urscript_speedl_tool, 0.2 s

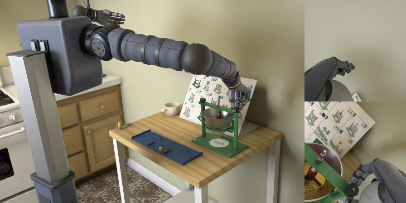R 324 484 1215, 0 100 0, 68 0 73, 31, tips 14 24 124, 24 70 126, 6 70 125, -10 41 66, -21 39 60. L -166 82 1612, 98 19 0, 3 -16 -99, 96, tips 15 12 123, 21 -106 124, 4 -106 125, -13 -107 122, -28 -104 102. Base. Camera 693, -3 33 94, 100 8 0

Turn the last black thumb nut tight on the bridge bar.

speedl(in_tool([0.001, -0.004, 0.002, 0.00, 0.00, 0.35]), a=5) # right
rq_move(228) # right
set_thumb([0.004, 0.061, 0.000]) # right
set_index([0.000, -0.064, -0.005]) # right
set_middle([0.000, -0.057, 0.000]) # right
set_ring([0.000, 0.000, 0.000]) # right
set_little([0.000, 0.000, 0.000]) # right
speedl(in_tool([0.000, 0.000, 0.000, 0.00, 0.00, 0.00]), a=5) # left
rq_move(0) # left
set_thumb([0.000, 0.000, 0.000]) # left
set_index([0.000, 0.000, 0.000]) # left
set_middle([0.000, 0.000, 0.000]) # left
set_ring([0.000, 0.000, 0.000]) # left
set_little([0.000, 0.000, 0.000]) # left
set_base([0.000, 0.000, 0.00])
